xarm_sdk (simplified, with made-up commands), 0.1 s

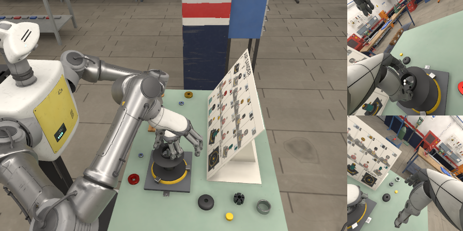R 587 -152 316, 0 0 -100, 100 0 0, 104, tips 9 -10 133, 25 112 135, 7 113 135, -11 113 131. L 530 -16 128, 0 1 -100, -76 64 0, 53, tips 13 -15 134, 26 -84 136, 6 -84 135, -11 -46 60. Base. Camera 676 -686 910, -13 74 -66, 99 13 -4
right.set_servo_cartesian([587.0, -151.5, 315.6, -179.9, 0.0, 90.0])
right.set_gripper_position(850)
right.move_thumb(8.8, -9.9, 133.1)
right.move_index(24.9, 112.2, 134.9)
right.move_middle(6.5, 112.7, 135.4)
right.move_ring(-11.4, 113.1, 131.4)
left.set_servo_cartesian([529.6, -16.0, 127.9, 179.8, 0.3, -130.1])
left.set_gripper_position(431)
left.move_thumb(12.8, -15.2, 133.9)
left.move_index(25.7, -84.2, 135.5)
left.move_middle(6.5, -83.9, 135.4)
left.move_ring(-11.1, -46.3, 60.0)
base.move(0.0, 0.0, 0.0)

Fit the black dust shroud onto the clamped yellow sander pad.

right.set_servo_cartesian([587.1, -151.6, 315.6, -179.9, 0.0, 90.0])
left.set_servo_cartesian([529.8, -15.4, 107.1, 179.9, 0.2, -130.1])
left.set_gripper_position(309)
left.move_thumb(13.7, -34.1, 131.2)
left.move_index(24.5, -74.7, 134.2)
left.move_middle(6.4, -75.8, 133.0)
left.move_ring(-11.1, -46.3, 59.9)
